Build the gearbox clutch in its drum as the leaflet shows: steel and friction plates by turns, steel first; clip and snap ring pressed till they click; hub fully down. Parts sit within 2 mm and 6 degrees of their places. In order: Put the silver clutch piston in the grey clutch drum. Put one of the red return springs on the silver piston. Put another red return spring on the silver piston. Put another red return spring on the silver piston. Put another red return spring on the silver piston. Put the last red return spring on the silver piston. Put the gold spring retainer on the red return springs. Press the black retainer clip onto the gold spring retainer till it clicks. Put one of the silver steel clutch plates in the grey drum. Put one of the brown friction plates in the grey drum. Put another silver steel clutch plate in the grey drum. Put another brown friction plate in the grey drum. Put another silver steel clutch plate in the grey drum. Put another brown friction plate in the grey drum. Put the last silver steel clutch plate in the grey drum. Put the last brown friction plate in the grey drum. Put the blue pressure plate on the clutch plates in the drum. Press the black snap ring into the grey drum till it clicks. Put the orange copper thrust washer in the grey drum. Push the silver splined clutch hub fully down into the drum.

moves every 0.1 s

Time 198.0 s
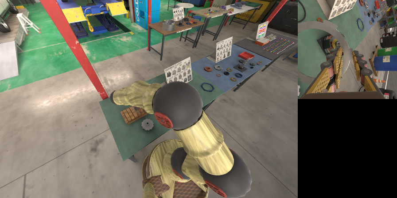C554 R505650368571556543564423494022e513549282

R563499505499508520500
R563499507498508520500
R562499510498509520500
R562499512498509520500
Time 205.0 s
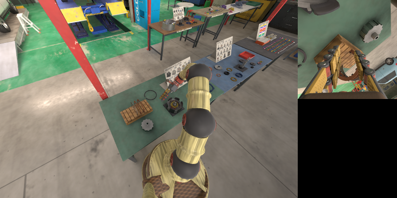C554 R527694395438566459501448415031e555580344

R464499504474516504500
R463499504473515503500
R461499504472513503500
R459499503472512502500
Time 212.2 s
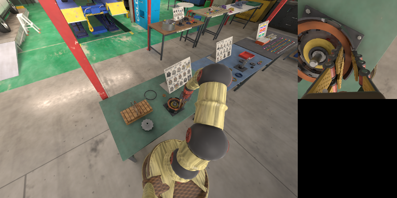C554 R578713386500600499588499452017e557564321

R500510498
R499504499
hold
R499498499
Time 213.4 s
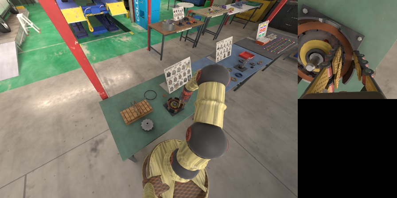C554 R578716387501600499588499452026e557566323

R499492498
R499485499
R500477499
R497471497501499500500
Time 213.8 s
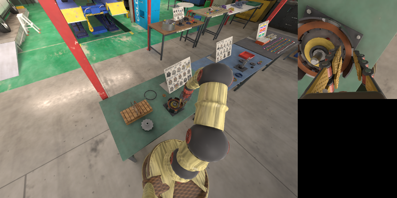C554 R578709386501600500588499452026e557563320

R484468486502496497500
R469469472504493493500
R458477462506491490500
R454486459506490488500
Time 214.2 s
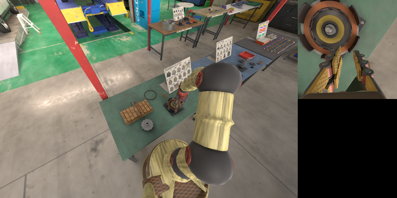C554 R564698375512599508592492462026e547552305

R453492459505490487500
R454495460505489487500
R455497460505489487500
R456497461504489486500
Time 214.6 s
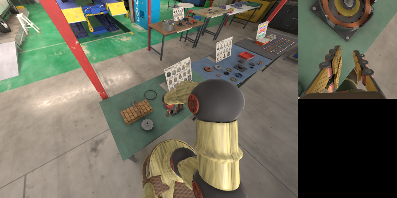C554 R545697358530593519593475475026e535549285

R458496466504489486500
R460497471503490486500
R460497475502491486500
R458498479502491486500
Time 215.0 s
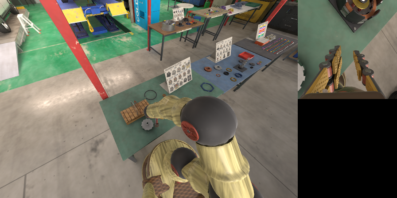C554 R527695347547583530588455487026e529553276

R455497483502491486500
R450497487501491484500
R444496491501491481500
R441497497500491480500
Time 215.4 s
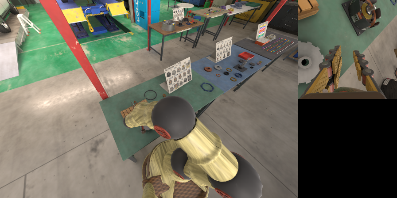C554 R504694342562568540575434497026e512559280

R441497503500492481500
R445497509500493481500
R447496513500494482500
R448497516499494482500
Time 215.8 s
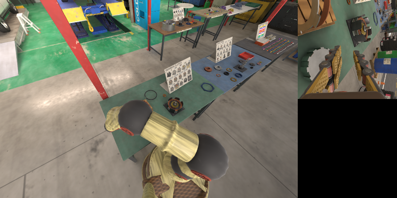C554 R481693346573549547554416503026e488571286

R448497519499495482500
R449497520499496483500
R449497521499496484500
R450497522499496485500
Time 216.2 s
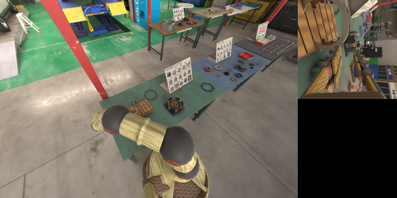C554 R459692355580531551532405508026e468588291

R453497525499497486500
R463497527499498487500
R486498525500499490500
R505498520500499494500
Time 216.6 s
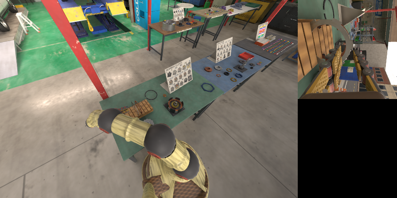C554 R447691365583518552516402509026e458603297

R510498511
hold
hold
hold
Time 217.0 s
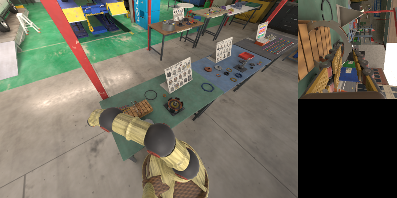C554 R448691367583517553515402509026e457603299

hold
hold
R504498500
R505498500
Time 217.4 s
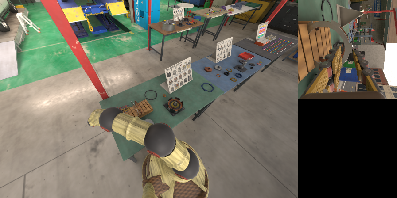C554 R448691367583517553515402509026e457603299

hold
hold
hold
R508502504503500495512
R516505509506501491500
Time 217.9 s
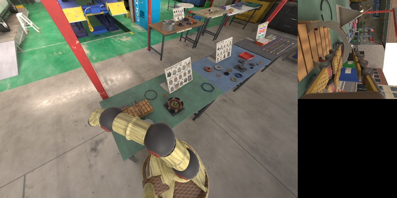C554 R449691368583514553512401508026e457605300

R520507512507501490500
R519503512507501491500
R518501508504500494500
R514499505
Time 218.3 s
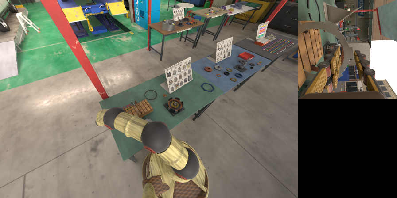C554 R457694372585499552500400499034e457613304

R508497502
R504498500500500500500
hold
hold
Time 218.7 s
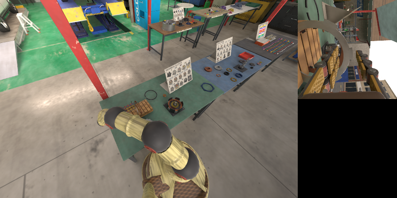C554 R459694373585499553499400499038e458612305

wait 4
R501498499
hold
hold
hold
R502498500500500500462
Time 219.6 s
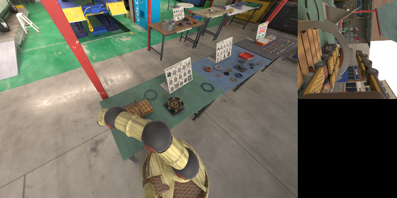C554 R459694373585499553499400499038e458612305

R502498500500500501500
R502498500
hold
hold
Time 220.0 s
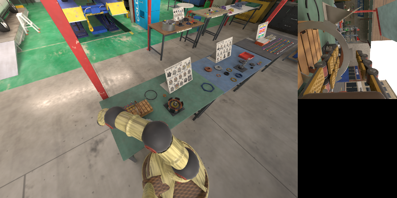C554 R459694374585500553500400499037e458612305

hold
hold
hold
hold
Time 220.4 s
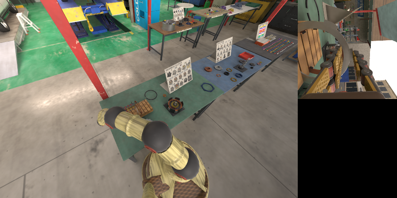C554 R459694374585500553500400499023e458612305

hold
R501489499
R501479499
R501469499
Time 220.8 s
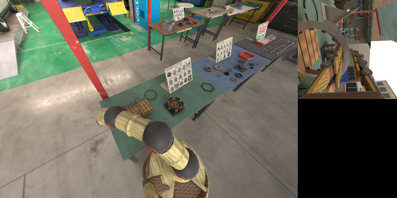C554 R459690373585500553500400499023e459609304

R504462499500501502500
R512454497498501510500
R523450493496501519500
R540458488494502526500
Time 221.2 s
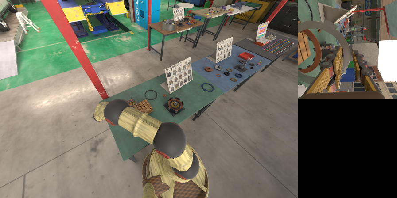C554 R464673372584513553514401502022e470587299

R552471484493504528500
R557484483493505529500
R557491483493506529500
R558497484493508529500
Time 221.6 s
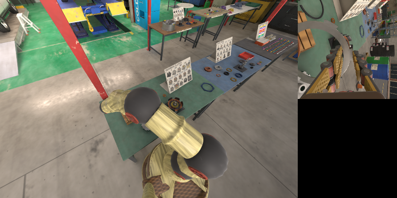C554 R484665367573550546552415509022e497560290

R558499485493509529500
R558500488493510528500
R559499492493511527500
R558499497493511525500
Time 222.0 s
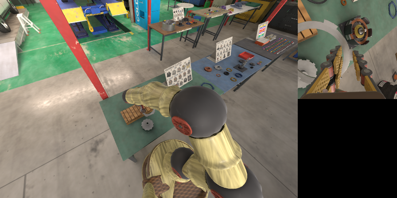C554 R508666362550581531583445507022e525546276

R556498501494511522500
R554498505495512519500
R554498510495512517500
R556499514494513516500
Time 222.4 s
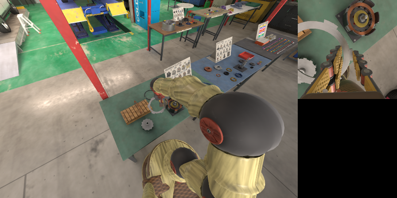C554 R531666365527595517596474496022e535542270

R559499519494513515500
R560499523495514513500
R559502526496514510500
R556509527497513508500
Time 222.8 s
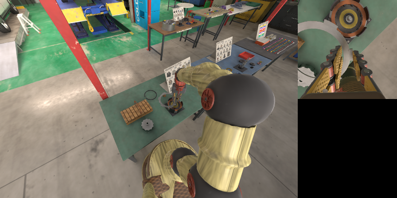C554 R556667374508600505597493477022e541542283

R552520526497512506500
R545533522498512504500
R535546517499511502500
R524553512500510501500
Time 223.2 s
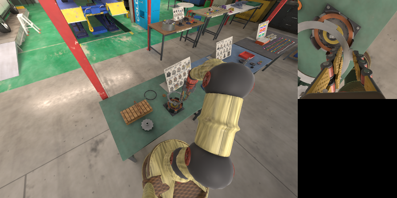C554 R575680384500600501592500461023e550550302

R513556506500508501500
R505551502500506500500
R500540499
R498525498
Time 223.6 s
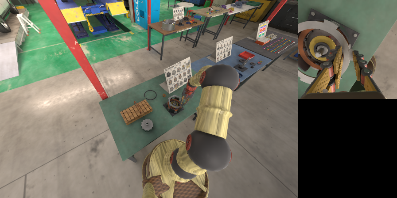C554 R579702386499600499588500452022e556561314

R497510498
hold
hold
hold
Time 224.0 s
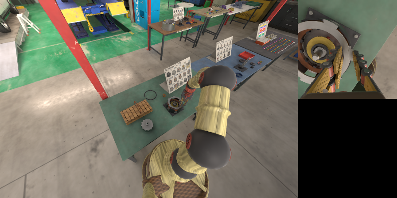C554 R579705386500600500588500452022e556562316

hold
R499498499
R497498498
R496498498
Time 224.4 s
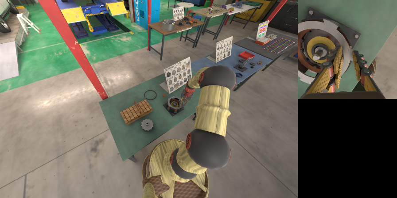C554 R579706386500600500588500453022e556562316

hold
R499498499
R500498499501500501500
R500498499
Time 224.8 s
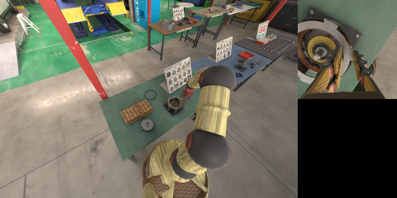C554 R578706386499600500588501452022e556562316

R500500499
R500505498
R500511498
R500516499501499499500
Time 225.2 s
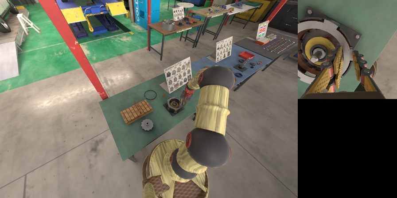C554 R579709386499600500588501453022e557564317

R500516499
R499513498
R499506498
hold
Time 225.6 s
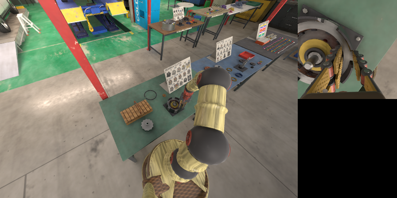C554 R579715386500600501588500453022e557567319

hold
hold
hold
R499499499500500500515
R499499499500500500508
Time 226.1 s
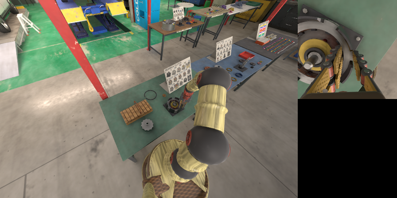C554 R579715386501600501588500453022e557567320

hold
hold
hold
hold
